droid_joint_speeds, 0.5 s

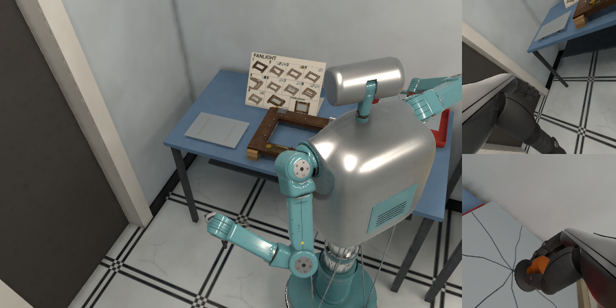R joints 38 83 -71 77 42 -40 87, 371 -683 124, 1 -2 -100, 51 -86 2, 13, tips 15 30 124, 24 58 125, 6 59 125. L joints -33 9 71 130 66 -89 -38, 151 489 196, 0 0 -100, -100 0 0, 96, tips 15 12 123, 21 -106 124, 4 -106 125. Torso joints 426. Base. Camera -601 690 1401, 65 -25 -72, -45 -89 -9

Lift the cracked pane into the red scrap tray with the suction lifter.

[0.00, -0.01, 0.00, -0.05, 0.03, 0.03, -0.04, 1.00, 0.000, 0.000, 0.000, 0.000, 0.000, 0.000, 0.000, 0.000, 0.000, 0.00, 0.00, 0.00, 0.00, 0.00, 0.00, 0.00, 0.00, 0.000, 0.000, 0.000, 0.000, 0.000, 0.000, 0.000, 0.000, 0.000, 0.000, 0.000, 0.000, 0.000]
